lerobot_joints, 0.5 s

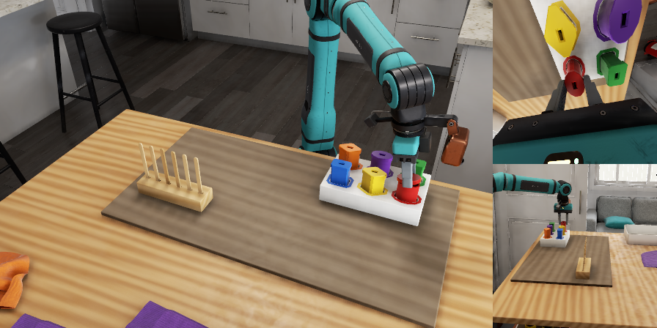R joints -48 -6 103 8 77 -57, 413 437 991, -4 17 -98, -97 -23 0, 33. Camera 1287 686 1652, -62 -52 -59, -62 78 -4
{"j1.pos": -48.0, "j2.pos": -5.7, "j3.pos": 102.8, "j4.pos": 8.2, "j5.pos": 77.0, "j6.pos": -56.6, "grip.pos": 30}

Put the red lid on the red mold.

{"j1.pos": -51.1, "j2.pos": -3.5, "j3.pos": 100.7, "j4.pos": 0.3, "j5.pos": 82.3, "j6.pos": -52.0, "grip.pos": 21}
